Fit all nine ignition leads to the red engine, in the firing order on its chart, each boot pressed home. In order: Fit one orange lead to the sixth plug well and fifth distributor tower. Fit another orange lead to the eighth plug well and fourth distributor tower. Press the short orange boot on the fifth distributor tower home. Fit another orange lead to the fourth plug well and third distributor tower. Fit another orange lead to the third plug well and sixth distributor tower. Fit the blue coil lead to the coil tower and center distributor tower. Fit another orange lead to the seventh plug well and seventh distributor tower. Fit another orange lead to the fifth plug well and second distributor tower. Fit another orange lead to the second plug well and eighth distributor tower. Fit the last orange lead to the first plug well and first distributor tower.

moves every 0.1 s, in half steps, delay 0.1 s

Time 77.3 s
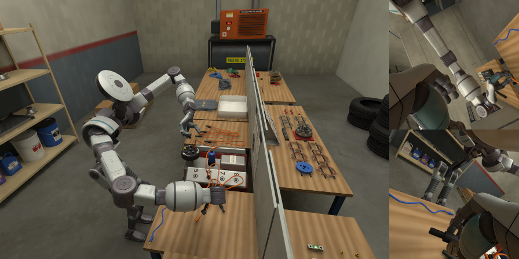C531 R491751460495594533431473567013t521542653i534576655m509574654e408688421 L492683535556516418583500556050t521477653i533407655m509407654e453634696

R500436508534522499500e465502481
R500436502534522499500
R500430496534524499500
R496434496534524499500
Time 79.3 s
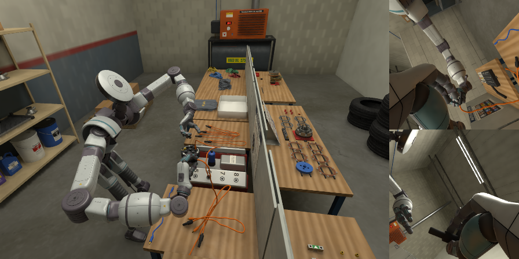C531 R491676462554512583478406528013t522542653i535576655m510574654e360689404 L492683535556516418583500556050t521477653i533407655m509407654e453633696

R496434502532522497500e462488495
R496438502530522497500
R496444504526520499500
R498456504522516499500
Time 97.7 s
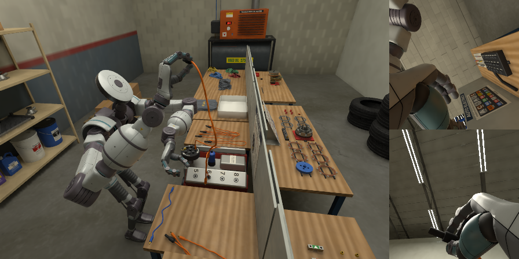C531 R491554462580474554479403486012t522542653i535576655m510573654e375667406 L477683452575515436565500576050t521477653i533407655m509407654e484671615

hold
hold
hold
hold
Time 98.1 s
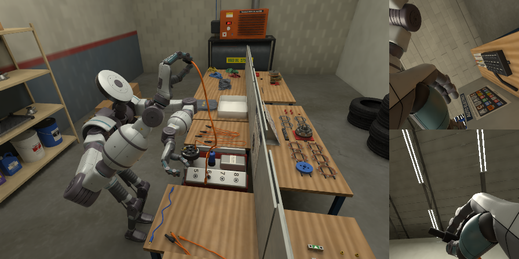C531 R491554462580474554479403486012t522542653i535576655m510573654e375667406 L477683452575515436565500576050t521477653i533407655m509407654e484671615

hold
hold
hold
hold
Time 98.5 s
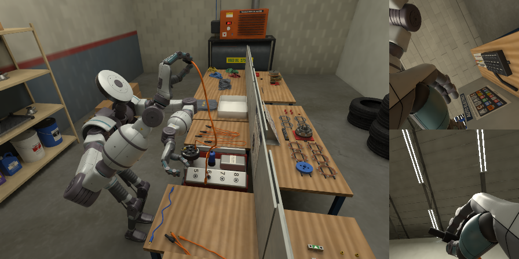C531 R491554462580474554479403486012t522542653i535576655m510573654e375667406 L477683452575515436565500576050t521477653i533407655m509407654e484671615

hold
hold
hold
hold
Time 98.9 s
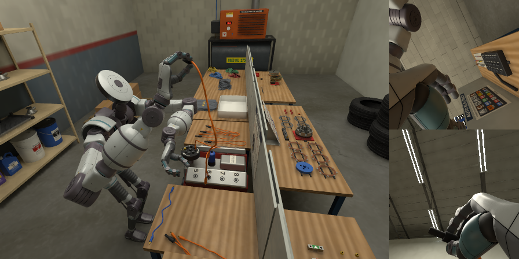C531 R491554462580474554479403486012t522542653i535576655m510573654e375667406 L477683452575515436565500576050t521477653i533407655m509407654e484671615

hold
hold
hold
hold
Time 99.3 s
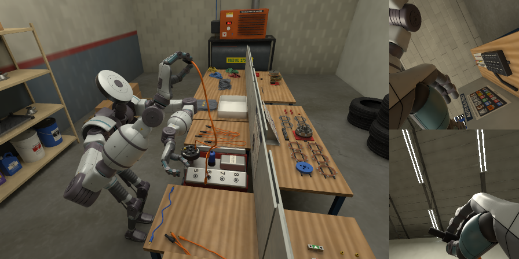C531 R491554462580474554479403486012t522542653i535576655m510573654e375667406 L477683452575515436565500576050t521477653i533407655m509407654e484671615

hold
hold
hold
hold
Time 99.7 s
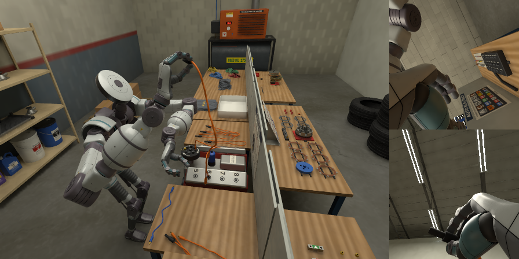C531 R491554462580474554479403486012t522542653i535576655m510573654e375667406 L477683452575515436565500576050t521477653i533407655m509407654e484671615

hold
hold
hold
hold
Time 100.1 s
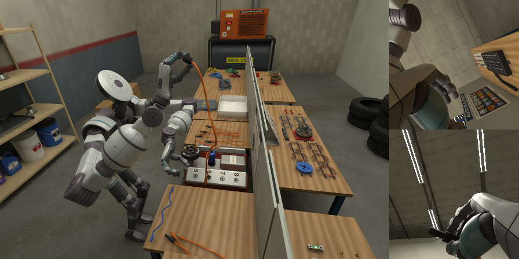C531 R491554462580474554479403486012t522542653i535576655m510573654e375667406 L477683452575515436565500576050t521477653i533407655m509407654e484671615

hold
hold
hold
hold
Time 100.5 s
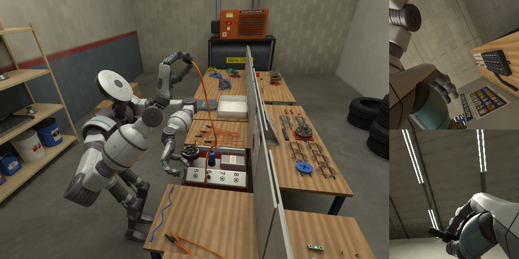C531 R491554462580474554479403486012t522542653i535576655m510573654e375667406 L477683452575515436565500576050t521477653i533407655m509407654e484671615

hold
hold
hold
hold
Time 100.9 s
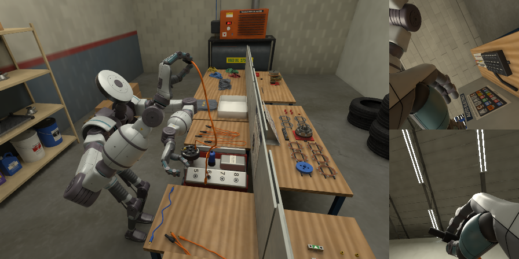C531 R491554462580474554479403486012t522542653i535576655m510573654e375667406 L477683452575515436565500576050t521477653i533407655m509407654e484671615

hold
hold
hold
hold
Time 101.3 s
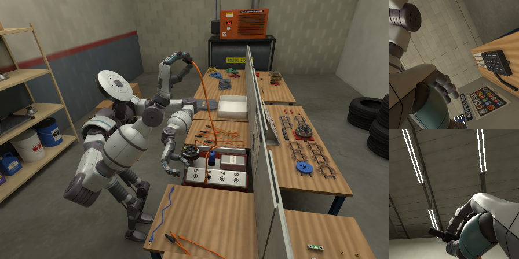C531 R491554462580474554479403486012t522542653i535576655m510573654e375667406 L477683452575515436565500576050t521477653i533407655m509407654e484671615

hold
hold
hold
hold
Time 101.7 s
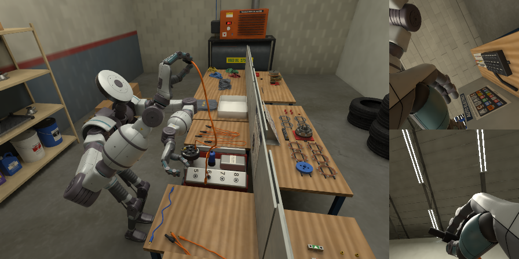C531 R491554462580474554479403486012t522542653i535576655m510573654e375667406 L477683452575515436565500576050t521477653i533407655m509407654e484671615

hold
hold
hold
hold
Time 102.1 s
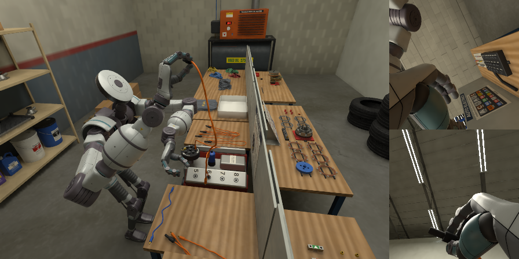C531 R491554462580474554479403486012t522542653i535576655m510573654e375667406 L477683452575515436565500576050t521477653i533407655m509407654e484671615

hold
hold
hold
hold
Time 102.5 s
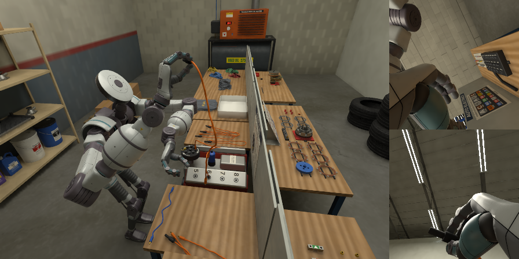C531 R491554462580474554479403486012t522542653i535576655m510573654e375667406 L477683452575515436565500576050t521477653i533407655m509407654e484671615

hold
hold
L520514509500510500500t500498500
L539528517500520500500t500495500i500504500m500504500
L559540528502528500500t500494500i500502500m500502500
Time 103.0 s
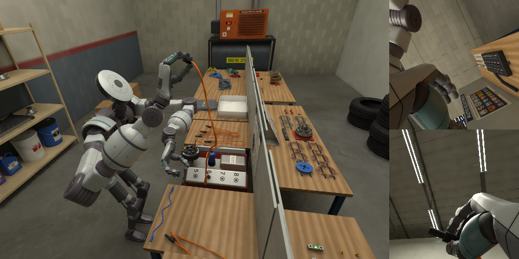C531 R491554462580474554479403486012t522542653i535576655m510573654e375667406 L479684453572515432568500573049t522476653i533407655m509407654e485672620

L565544532502532500500t501479496i499510499m500509498
L569546532500534500500t500499500i500502500m500501500
L567546528500534498500t501491498i500506499m500505499
L561542518502530498500t499509501i501498500m500498501
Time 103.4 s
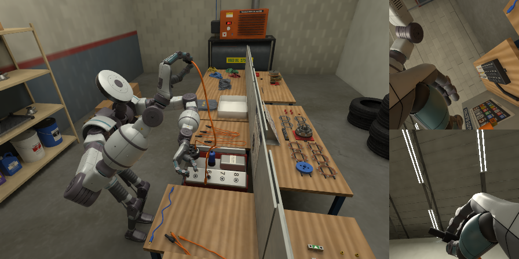C531 R491554463580474554479403486012t522542653i535576655m510573654e375667406 L491694459555515418583499556031t522465652i533413654m509413654e484666629

L554532506502526500500t499506501
L542522487502516500500i500497501
L533512471502508500500
L521504463
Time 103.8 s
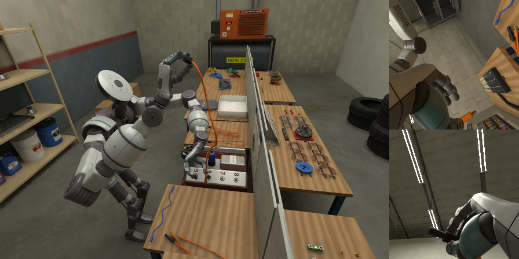C531 R491554462580474554479403486012t522542653i535576655m510573654e375667406 L501700458541515410591498541039t521471653i534412654m509412654e484662624

L515500462
L509498476
L504500492
hold
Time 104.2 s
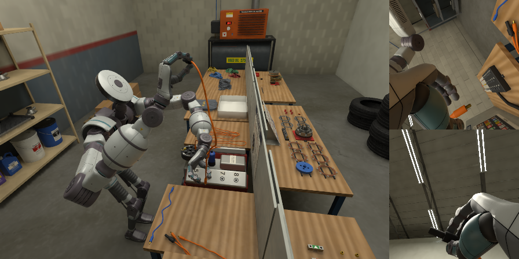C531 R491554462580474554479403486012t522542653i535576655m510573654e375667406 L504700452541516410591498541040t521472653i533412655m509412654e484661618

hold
hold
hold
L498500500
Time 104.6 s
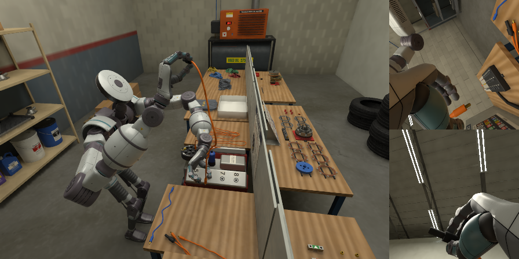C531 R491554462580474554479403486012t522542653i535576655m510573654e375667406 L504700452541516410591498541040t521472653i533412655m509412654e484661618

hold
hold
hold
L502498496506500504500t500496500i500504500m500503500
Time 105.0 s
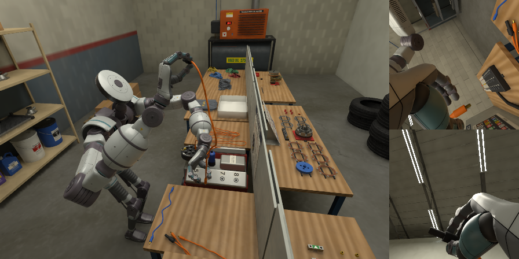C531 R491554462580474554479403486012t522542653i535576655m510573654e375667406 L504700452541516410591498541040t521472653i533412655m509412654e484661618

L506498490510500510500t500494500i500506500m500504500
L506496488512500510500i500506500m500504500
L506500490512500510500m500504500
L504496494508500506500t501497499i500502499m500501500
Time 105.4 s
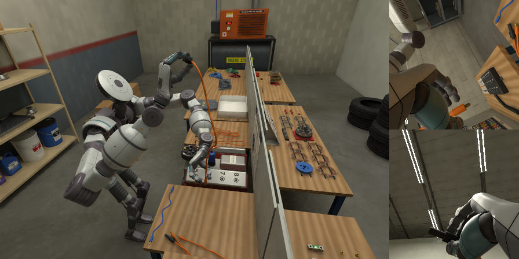C531 R491554462580474554479403486012t522542653i535576655m510573654e375667406 L505700451539524411591501541029t521466653i533417655m509416654e482653613

Lt501500500i500501500
Lt500499500i500501500m500501500
Lt500495499i500504499m500503499
Lt500499500i500502500m500502500
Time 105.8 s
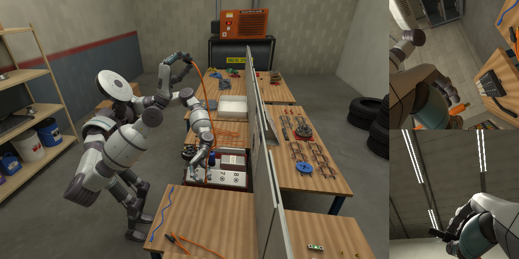C531 R491554462580474554479403486012t522542653i535576655m510573654e375667406 L506700450539527412591502541027t522465653i533419655m509417654e482652612

Lt500497500i500504500m500504500
hold
Lt500497500i500504500m500504500
Lt500497500i500504500m500504500
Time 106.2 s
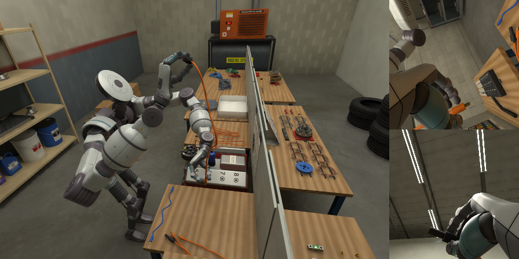C531 R491554462580474554479403486012t522542653i535576655m510573654e375667406 L506700450539527412591502541019t522462653i533423654m509421654e482652612

Li500504500m500504500
Lt500497500i500505500m500504500
Lt500497500i500505500m500504500
Lt500502500i500499500m500504500
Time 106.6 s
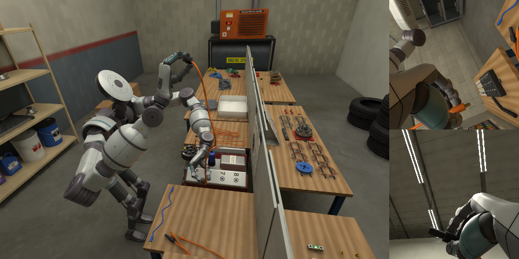C531 R491554462580474554479403486012t522542653i535576655m510573654e375667406 L506700450539527412591502541012t522459653i534427655m509426654e482652612

Lt500502500m500504500
Lm500504500
Lm500504500
Lm500505500
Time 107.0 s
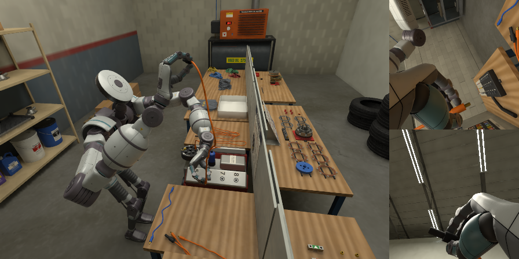C531 R491554462580474554479403486012t522542653i535576655m510573654e375667406 L506700450539527412591502541013t521461653i534426655m509430654e482652612

Lt500496499i500502499m500501499
Lt501489497i499505498m500502498
Lt501484496i499507498m500504497
hold
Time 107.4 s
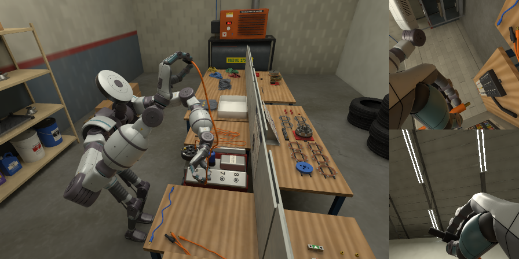C531 R491554462580474554479403486012t522542653i535576655m510573654e375667406 L506700450539527412591502541010t522459653i533427654m509431654e482652612

hold
Lt501487496i499507498m499506497
Lt501489497i499506498m499506498
hold
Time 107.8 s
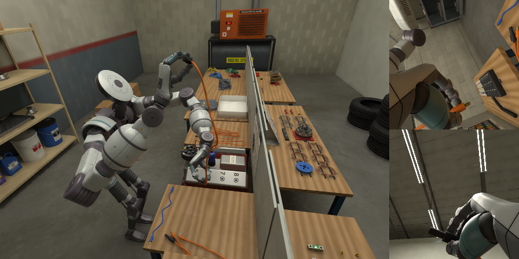C531 R491554462580474554479403486012t522542653i535576655m510573654e375667406 L506700450539527412591502541009t522458653i534428654m509431654e482652612

hold
hold
hold
Lt501491498i499504499m500503498
Lt500497499i500499500m500497499
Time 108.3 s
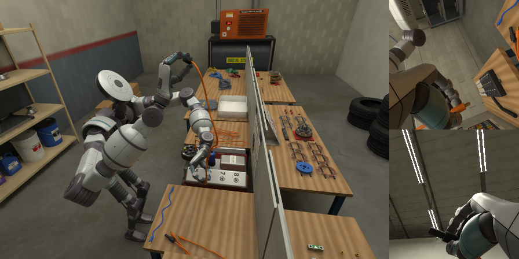C531 R491554462580474554479403486012t522542653i535576655m510573654e375667406 L506700450539527412591502541009t522459653i534428654m509431654e482652612

Lt500503500i500495500m500492500
Lt500504500i500494500m500491500
Lt500505500i500495500m500493500
Lt500502500
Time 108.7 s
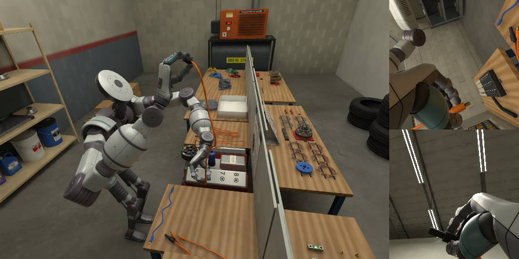C531 R491554462580474554479403486012t522542653i535576655m510573654e375667406 L506700450539527412591502541020t521462653i534422654m509422654e482652612

Li500499500m500499500
hold
L500502500
L500504502
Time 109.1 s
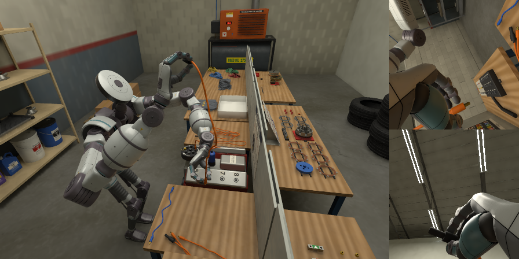C531 R491554462580474554479403486012t522542653i535576655m510573654e375667406 L506700450539527412591502541021t521463653i534421654m509421654e482652612

Lt500497500i500504500m500503500
Lt500496500m500504500
L500500500i500505500m500504500
Lt500497500i500505500m500504500
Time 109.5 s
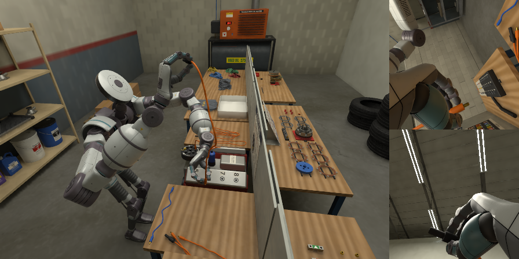C531 R491554462580474554479403486012t522542653i535576655m510573654e375667406 L506701450539527412591502541014t522459653i534425655m509424654e482652612

Lt500497500i500505500m500504500
Lt500499500i500503500m500504500
Lt500502500i500499500m500505500
Lt500495499i499503499m500501499
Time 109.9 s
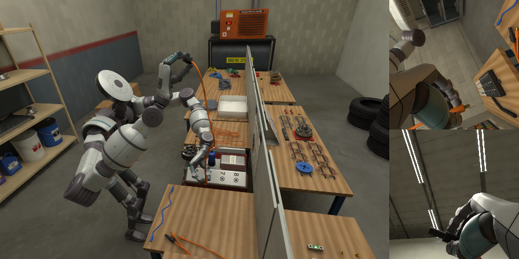C531 R491554462580474554479403486012t522542653i535576655m510573654e375667406 L506701450539527412591502541012t521460653i534428655m509428655e482652612

Lt501488497i499506498m500503498
Lt501484496i499507498m500503498
Lt501488497
Lm499505498
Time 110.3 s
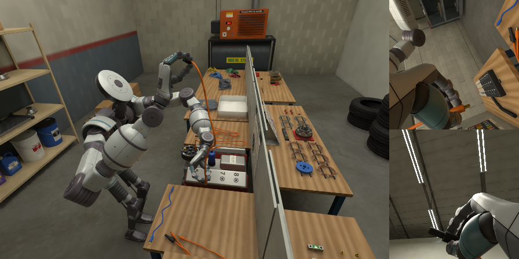C531 R491554462580474554479403486012t522542653i535576655m510573654e375667406 L506701450539527412591502541009t521457653i534428655m509428654e482652612

Lt502489497i499507498
Lt502488497
Lt502487496m500506497
Li498508498
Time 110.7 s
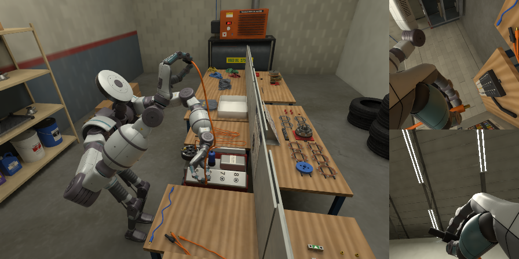C531 R491554462580474554479403486012t522542653i535576655m510573654e375667406 L506701450539527412591502541009t521457653i534429655m509428654e482652612

Lt502486496
Lm499507498
R500502502 Lt502484495i498509496m499508497
R508524506496502502500t504534486i496483494m498484493 Lt503476491i498513495m499512495
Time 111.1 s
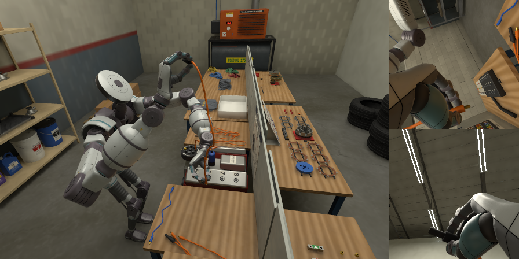C531 R491554462580474554479403486012t522542653i535576655m510573654e375667406 L506701450539527412591502541008t521458653i533429655m509429654e482652612

R520552513492506504500 Lt503472489i498515494m499513494
R529578519488508504500t503533487i497483494m498485493 Lt503471489
R535594523486508506500e484518495 L500500500i497515494m499513494
R537598525484508507500 L499484520500502500500t504471488i496515494
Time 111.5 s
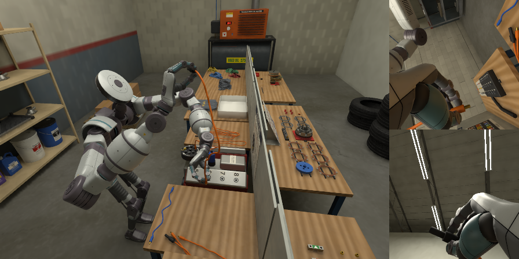C531 R497569466583481552481402494012t521542653i534576655m508573654e373671406 L506701450539527412591502541007t521457653i535430655m509429654e482652613

R537600527484510507500 L497462544500506502500t504470488m499514493
R535598529484510507500 L494442568500508502500
R535600531484510507500t504532487 L493434580502510502500
R535598529484508507500e496516500 L493430584502510502500
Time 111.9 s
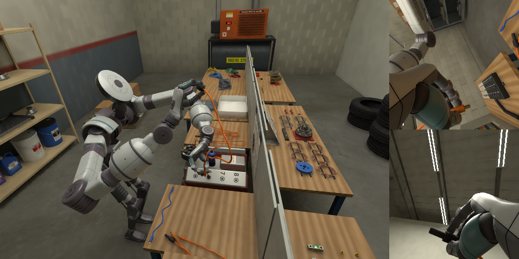C531 R503588470587489548485401505013t521542653i534576655m508573654e372675405 L504692460535527410593503537007t521457653i534430655m510429654e481647620

R537600527484508507500e498518500 L493430584502512502500
R537600525484510507500e502520500 L493440588502512502500e480446571
R539604525484510507500 L493454596502512502500e477458579
R537600527484510507500 L491470604500512502500e479472583
